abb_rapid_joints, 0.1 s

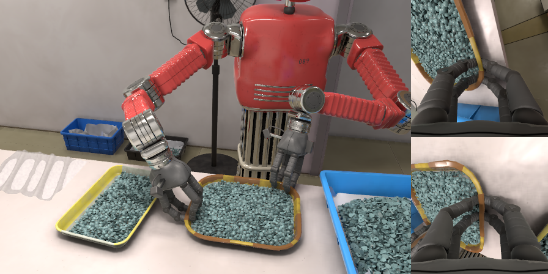R joints 75 43 -48 66 -95 91 -63, 667 -325 22, 9 42 -90, -19 -88 -43, 0, tips 18 -7 146, 18 9 146, -18 9 146, -18 -6 145. L joints 79 12 -73 99 -128 87 -136, 560 -81 21, 35 -24 -90, -74 52 -43, 1, tips 19 8 146, 18 -10 146, -18 -11 146, -18 6 146. Torso joints 268. Camera 1360 -308 609, -88 2 -48, 2 100 1
T_ROB_R: MoveAbsJ [74.7,43.1,-47.6,65.8,-94.7,91.0,-62.6], vmax, fine, tool0;
T_ROB_R: g_MoveTo 0.0;
T_ROB_R: Set_thumb [18.2,-6.9,146.1];
T_ROB_R: Set_index [18.4,8.5,146.4];
T_ROB_R: Set_middle [-18.4,8.6,146.0];
T_ROB_R: Set_ring [-18.4,-6.4,145.5];
T_ROB_L: MoveAbsJ [79.1,11.7,-72.5,99.1,-128.1,87.5,-135.6], vmax, fine, tool0;
T_ROB_L: g_MoveTo 1.5;
T_ROB_L: Set_thumb [18.5,7.5,145.9];
T_ROB_L: Set_index [18.4,-9.9,145.6];
T_ROB_L: Set_middle [-18.4,-10.9,145.7];
T_ROB_L: Set_ring [-18.4,6.3,145.9];
Set_torso [268.3];

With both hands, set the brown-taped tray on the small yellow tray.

T_ROB_R: MoveAbsJ [75.1,43.0,-47.7,65.5,-94.9,91.4,-62.6], vmax, fine, tool0;
T_ROB_R: Set_thumb [18.4,6.8,139.7];
T_ROB_R: Set_index [18.4,-11.3,136.9];
T_ROB_R: Set_middle [-18.4,-10.9,136.7];
T_ROB_R: Set_ring [-18.4,11.1,136.3];
T_ROB_L: MoveAbsJ [79.3,11.7,-72.4,99.1,-127.8,87.9,-135.5], vmax, fine, tool0;
T_ROB_L: g_MoveTo 0.0;
T_ROB_L: Set_thumb [18.4,-4.5,140.2];
T_ROB_L: Set_index [18.4,9.5,136.2];
T_ROB_L: Set_middle [-18.4,8.5,136.3];
T_ROB_L: Set_ring [-18.4,-12.7,136.1];
